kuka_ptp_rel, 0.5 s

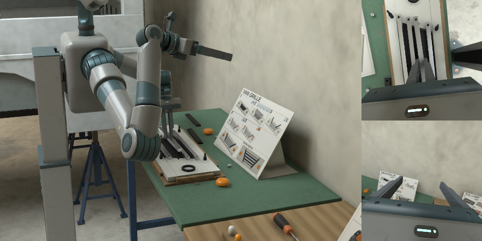R joints 11 65 57 142 -95 91 25, 436 -465 513, 94 15 -29, 17 -98 5, 128. L joints 61 24 -81 132 -117 87 14, 385 -28 72, 0 -31 -95, -100 -3 1, 15. Torso joints 816. Base. Camera -173 -1973 816, 29 90 -32, 95 -30 -1

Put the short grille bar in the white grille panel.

L: PTP_REL {A1 -1.14, A2 -0.33, A3 -1.15, A4 -0.82, A5 -2.06, A6 -0.51, A7 -0.74}
L: GRIP(6.9)
